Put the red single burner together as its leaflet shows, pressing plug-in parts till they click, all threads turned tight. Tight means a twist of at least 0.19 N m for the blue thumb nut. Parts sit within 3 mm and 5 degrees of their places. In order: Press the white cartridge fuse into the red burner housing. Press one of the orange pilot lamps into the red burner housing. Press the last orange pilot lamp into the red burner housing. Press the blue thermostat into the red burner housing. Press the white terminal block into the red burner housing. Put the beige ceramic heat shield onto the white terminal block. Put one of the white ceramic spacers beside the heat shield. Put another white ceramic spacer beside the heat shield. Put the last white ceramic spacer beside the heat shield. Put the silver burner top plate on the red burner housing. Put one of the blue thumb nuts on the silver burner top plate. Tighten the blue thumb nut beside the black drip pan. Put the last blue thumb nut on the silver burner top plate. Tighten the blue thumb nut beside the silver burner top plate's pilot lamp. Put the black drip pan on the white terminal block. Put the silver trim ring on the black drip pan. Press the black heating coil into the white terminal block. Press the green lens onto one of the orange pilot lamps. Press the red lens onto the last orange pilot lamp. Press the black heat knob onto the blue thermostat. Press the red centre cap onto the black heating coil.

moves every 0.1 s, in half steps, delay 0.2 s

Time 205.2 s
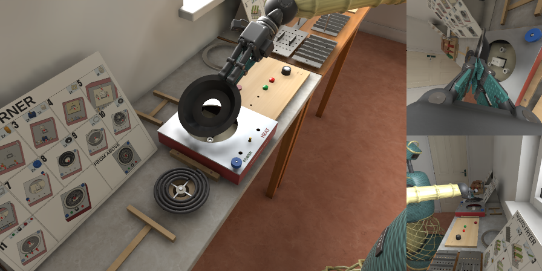C548 R522624411441551437535586537003e675583461

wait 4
R500512500
R501528502
R502536503
R506534505
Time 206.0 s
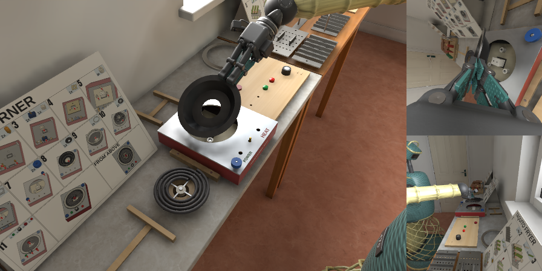C548 R522625411441551437535586537003e675583461

R509532508
R510532510
R510534510
R509534508502502499500
